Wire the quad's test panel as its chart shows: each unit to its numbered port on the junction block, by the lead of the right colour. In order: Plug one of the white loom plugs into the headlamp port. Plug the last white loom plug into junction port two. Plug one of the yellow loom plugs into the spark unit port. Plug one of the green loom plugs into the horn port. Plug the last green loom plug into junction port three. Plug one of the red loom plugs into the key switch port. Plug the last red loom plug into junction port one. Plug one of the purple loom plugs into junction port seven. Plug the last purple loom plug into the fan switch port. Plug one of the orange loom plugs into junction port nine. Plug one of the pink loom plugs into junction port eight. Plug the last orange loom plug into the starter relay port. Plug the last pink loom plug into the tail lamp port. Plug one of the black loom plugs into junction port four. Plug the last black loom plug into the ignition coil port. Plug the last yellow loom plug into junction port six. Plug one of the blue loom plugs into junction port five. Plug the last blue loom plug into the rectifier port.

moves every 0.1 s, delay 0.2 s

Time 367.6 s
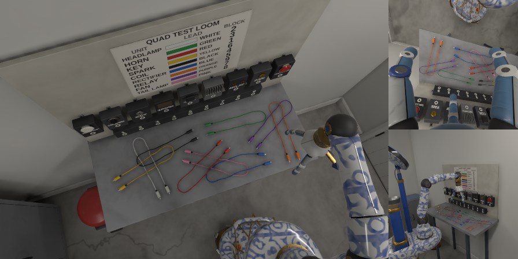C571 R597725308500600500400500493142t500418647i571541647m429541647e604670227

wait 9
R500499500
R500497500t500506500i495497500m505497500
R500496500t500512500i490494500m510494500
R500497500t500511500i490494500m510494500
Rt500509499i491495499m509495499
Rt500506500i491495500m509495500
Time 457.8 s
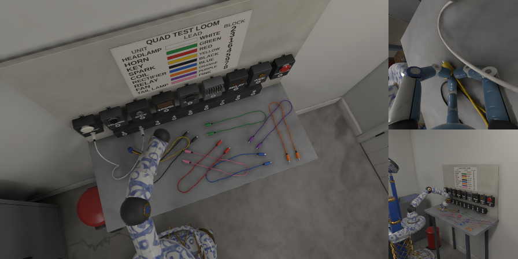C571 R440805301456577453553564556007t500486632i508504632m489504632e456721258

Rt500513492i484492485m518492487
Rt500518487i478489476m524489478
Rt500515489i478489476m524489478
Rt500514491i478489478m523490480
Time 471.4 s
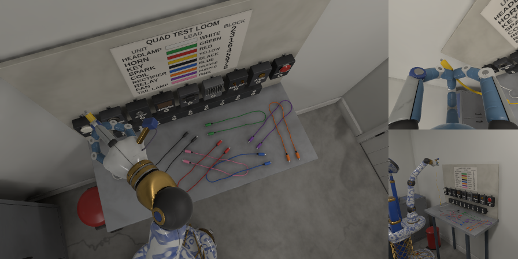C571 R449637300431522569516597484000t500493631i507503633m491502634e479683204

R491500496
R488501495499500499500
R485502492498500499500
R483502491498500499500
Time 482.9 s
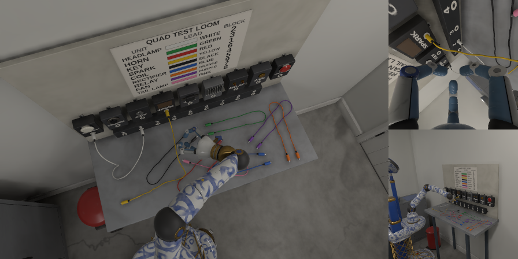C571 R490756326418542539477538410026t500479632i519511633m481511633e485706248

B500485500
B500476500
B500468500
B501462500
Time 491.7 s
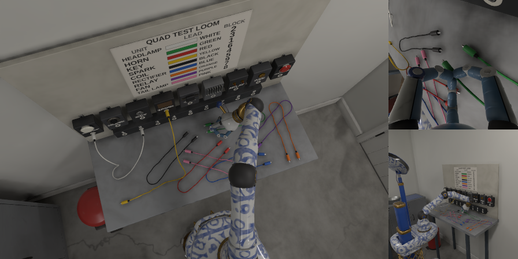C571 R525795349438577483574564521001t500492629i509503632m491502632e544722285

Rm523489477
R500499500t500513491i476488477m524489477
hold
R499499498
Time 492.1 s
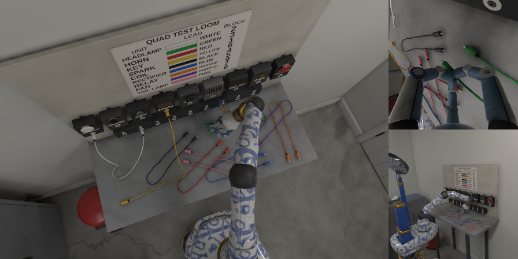C571 R525794350438577483574564521001t500493629i509503633m492503633e544721285

R496492489498503500500t500514490i476488476m524488476
R492483478496507499500
R487475467495510498500m525488475
R483471460493511498500i475487475
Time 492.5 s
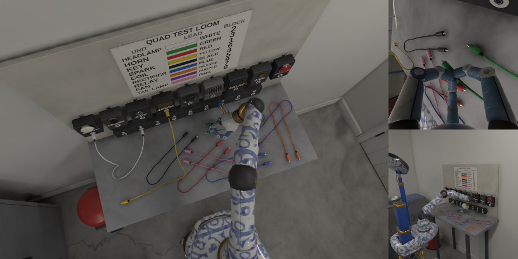C571 R523790345438577484575564516000t500493630i508503633m492503633e542715281

R480470457492513498500
R478471459491514499500
R475473461490515500500
R472476465490515500500t500514489
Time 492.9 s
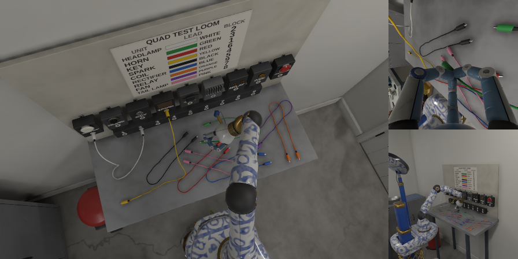C571 R514778327437577488577563493000t500493630i508503634m492503634e537698262

R470481471490515500500
R468485476489516501500
R467487482489516502500
R466489486490515503500
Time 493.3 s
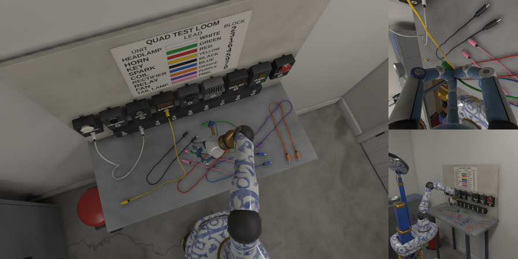C571 R501769314434575493572560466000t500494630i508503634m492503634e537689244

R465491490491516504500
R465492492491516504500
R465492493491516505500
R464492495492516506500
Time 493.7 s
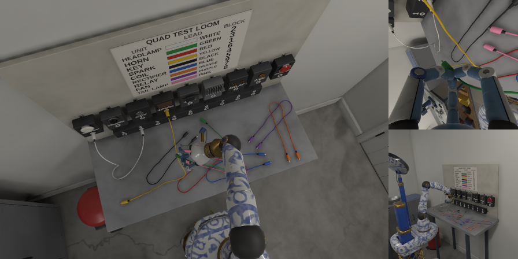C571 R486765309430571498558556441000t500494630i508503634m492503634e537686237

R465492496492516506500
R465493497493516507500
R465494498494516508500
R464495500494516508500
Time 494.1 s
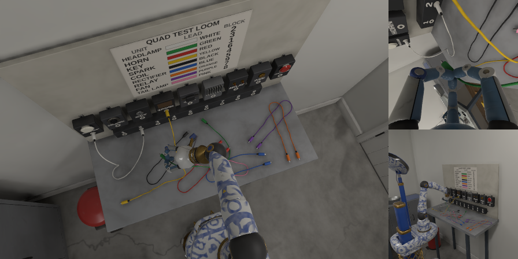C571 R470762307424565508537552423000t500494630i508503634m492503634e537685232

R463496503494516508500
R463497506495516509500
R463498509496517510500
R463498512497517510500e483504503
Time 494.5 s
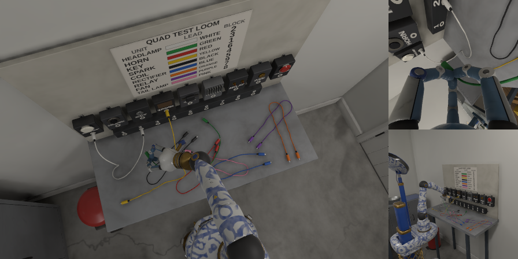C571 R453760309420557521511546412000t500494630i508503634m492503634e534685231

R463499515498516510500
R463500517498516509500
R467501520499514508500
R472501523500511507500
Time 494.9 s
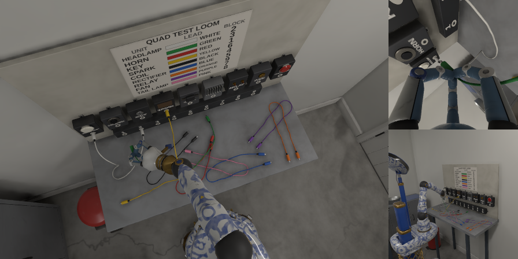C571 R437759315420547537483541410000t500493630i508503634m492503634e526688234

R479502527500507505500
R486503527
R493502519
R498501510
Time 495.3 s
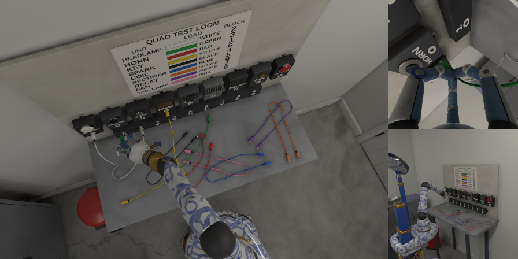C571 R427760326421543545470538412000t500493630i508503634m492503634e517693240

R500500504501501500500
hold
hold
hold
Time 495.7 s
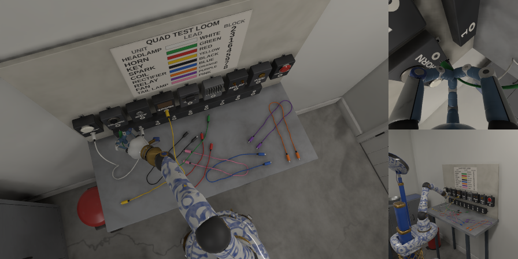C571 R426761328422542546470539413000t500493630i508503634m492503634e516694242

R499499504499500500500
R498498508497501499500
R498498510497501499500
R498498508497501499500
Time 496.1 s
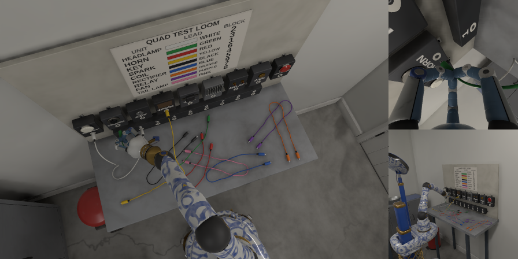C571 R426761330422544545469537412000t500493630i508503634m492503634e515694243

R497499506
R497499504
R497499503
R497500503
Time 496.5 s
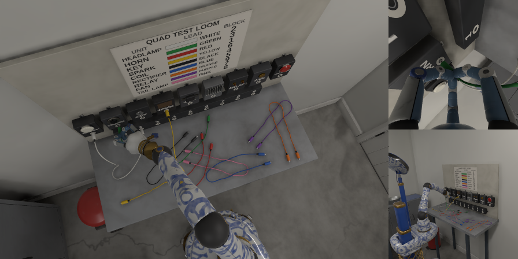C571 R425760333423546545469535412000t500493630i508503634m492503634e515695245

R498500504
R500500504m525487474
hold
hold
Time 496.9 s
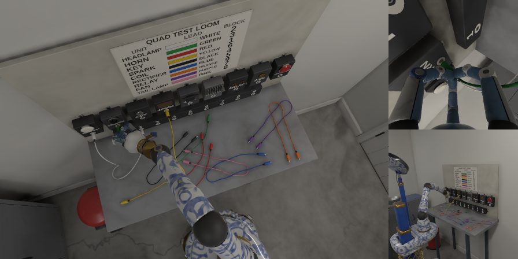C571 R424760334423546545469535411000t500494630i508503634m492503634e514696245

hold
R500500505
R499500507
R499500507
R500500507
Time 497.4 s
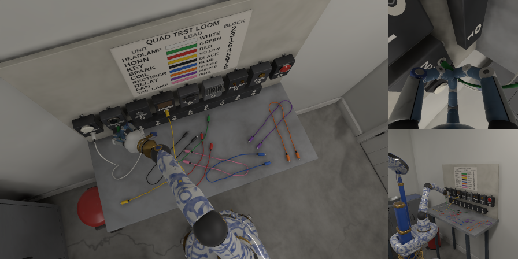C571 R424760334423546544469535411000t500494630i508504634m492504634e514696246

R500500508
hold
R499501508i475486474
hold
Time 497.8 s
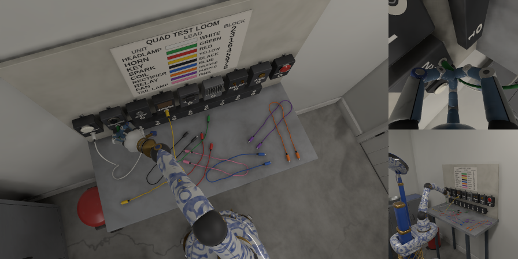C571 R424760334423546544470535411000t500495630i508504634m492504634e514696246

hold
hold
R501501506
R501501503
R501501502
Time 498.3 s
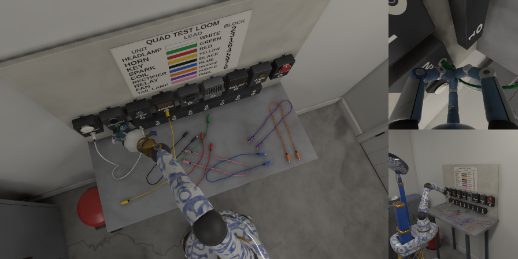C571 R423760334423546544470535411000t500495630i508505634m492505634e514696246

Rt500513489
R501500502
hold
hold
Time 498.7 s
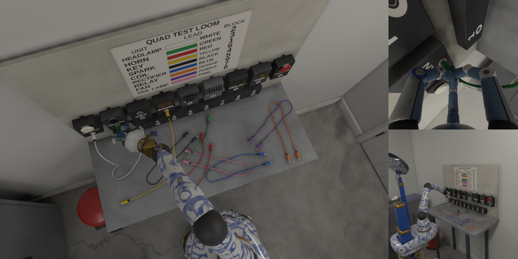C571 R424760334423546545469535411000t500495630i508504634m492504634e514696246

R502500503
R503500503
R503500504
R502500506
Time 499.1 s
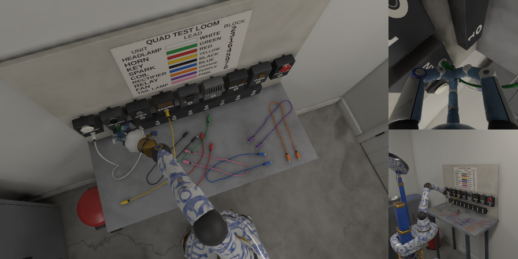C571 R424760335423546545469535411000t500495630i508504634m492504634e514696246

R501500507
R500500508
R498501509
R497501508
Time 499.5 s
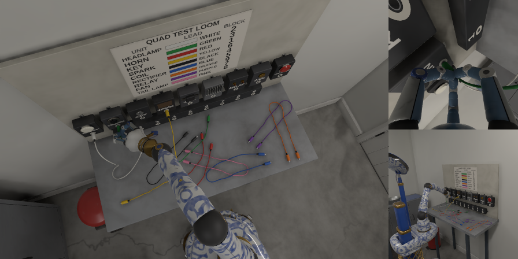C571 R424760335423546544470535411000t500495630i508504634m492505634e514696247

R497500505
R495500505m525485474
R494500504
R494500504
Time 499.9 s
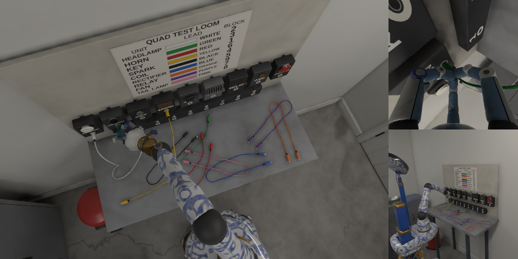C571 R424760336423546544470535411000t500495630i508504634m492505634e513697247

hold
hold
R498500506
R500500506
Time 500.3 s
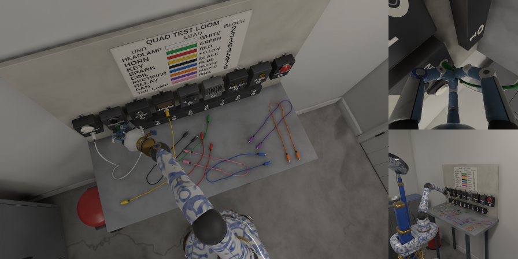C571 R423760335423546545469535411000t500495630i508504634m492505634e513697247

R501500503
R502501500
R501501499
R501500499
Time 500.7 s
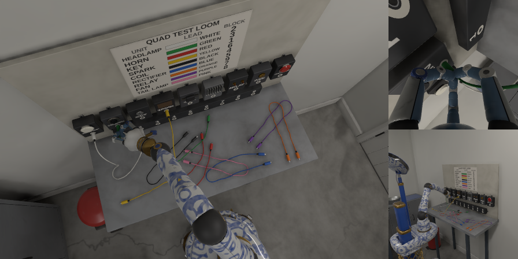C571 R424760335423546545469535411000t500495630i508504634m492504634e514697247

Rt500514489
hold
hold
Ri474486473
Ri475486474m525486474
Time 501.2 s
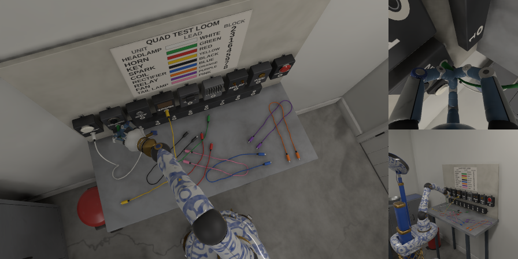C571 R424760335423546545469535412000t500494631i508504634m492504634e514696246

Rt500508493i482491482m518490482
R500499500t500495500i497499493m503499493
Rt500486503i509506498m491506498
R501499498t500486504i511508499m489508499
R503499496t500489502i511508501m489508501
R505498495i505504501m495503501
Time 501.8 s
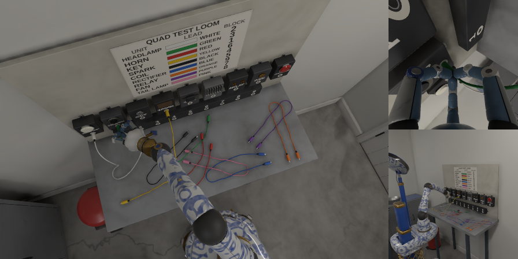C571 R424760335423546545469535412016t500483633i514507632m486508632e514696246

R510495494t500499499i501501500
R514492492
R515491493
R514492494
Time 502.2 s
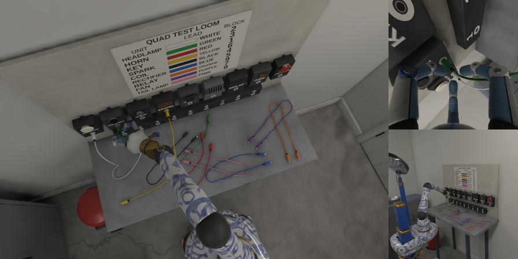C571 R428758332423545545469535412027t500479632i519511632m481511632e517694243

R510495497
R505497498
hold
hold
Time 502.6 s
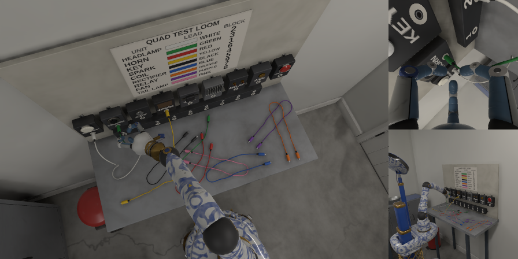C571 R432756330423545545469535412027t500479632i519511632m481511632e521691241

hold
hold
R501498501498503502500
R502494503494507505500
R503491504490512508500
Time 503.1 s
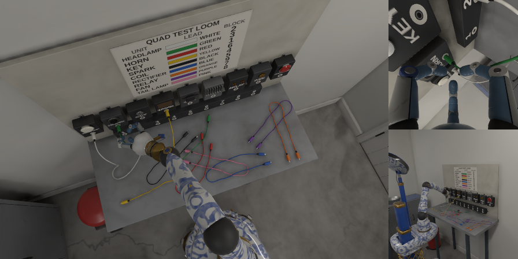C571 R433755331423545546467533412027t500479632i519511632m481511632e521691241

R504488505486516511500
R506486505482520515500
R509484506479525519500
R511483505475528522500
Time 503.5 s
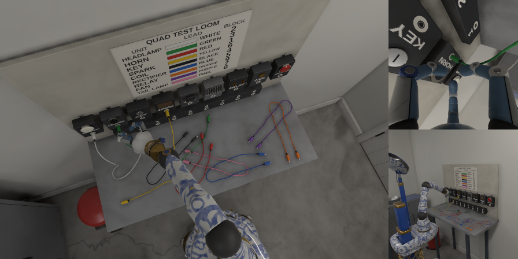C571 R434750333428543554443508418027t500479632i519511632m481511632e523690239

R513483502473530525500
R516483500471534529500
R517486496470535531500
R519489492469536532500e511494486
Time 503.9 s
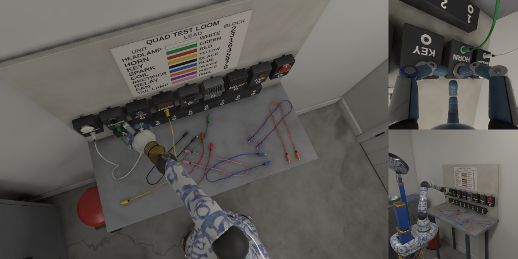C571 R441743335440543567421454459027t500479632i519511632m481511632e527687234

R521491489468538534500e515494488
R522493485470538534500e514495488
R520497479471537533500
R520499477472537532500
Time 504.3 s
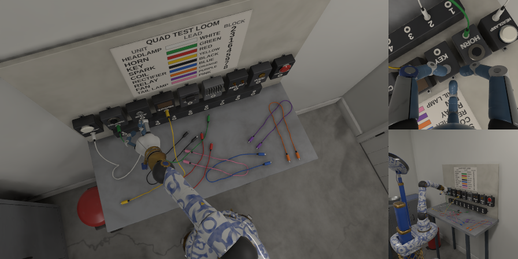C571 R450739330456551574454417530027t500479632i519511632m481511632e533685228

R518500475473536530500
R517502473475535527500
R515502472478532523500
R513502474481528519500
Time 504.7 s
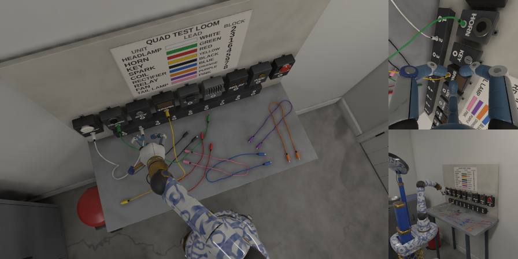C571 R459740319470564571520432570027t500479632i519511632m481511632e538683222

R511503476484524516500
R508503480487520512500
R506502484490516509500
R504501489494511506500
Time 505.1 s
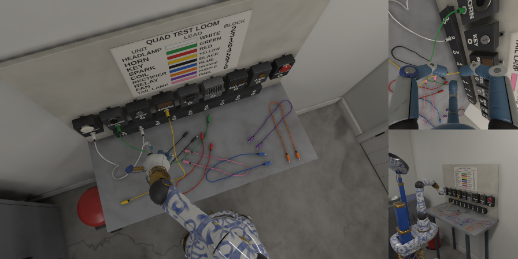C571 R464741308477574563561460569027t500479632i519511632m481511632e542683219

R502500495497505502500
R501500499
hold
hold
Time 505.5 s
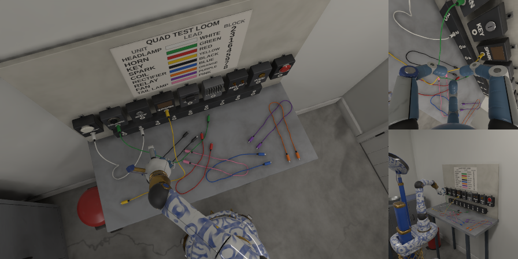C571 R465741305479577561570468564027t500479632i519511632m481511632e543683218

hold
R508506506500502500500
R518514514500504501500
R527520520500505501500
R533524523500507500500
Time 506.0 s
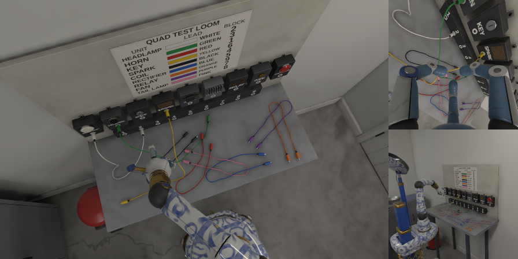C571 R468743307481577561571468563027t500479632i519511632m481511632e543683218

R535526525500507500500
R535526526500507500500
R535526526500508500500
R535527527501508500500
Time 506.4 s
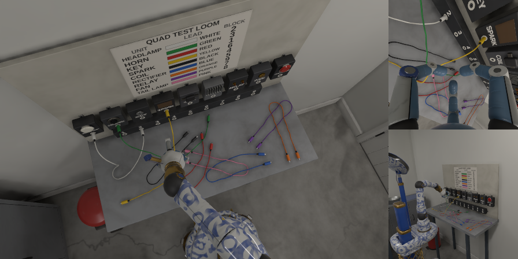C571 R482754318486577563577468556027t500479632i519511632m481511632e542683220

R535527527501507499500
R534527527500507499500
R532527529500507500500
R530527531501507500500
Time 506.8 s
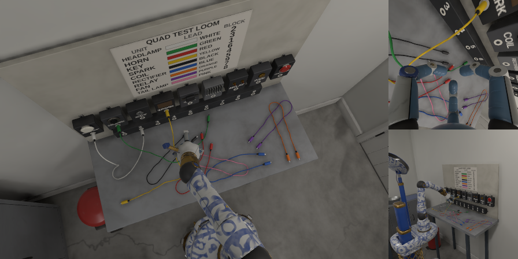C571 R498766330494576564583468546027t500479632i519511632m481511632e538684227

R528528532501507500500
R524529533500506500500
R522530535500505500500
R519531534500505500500
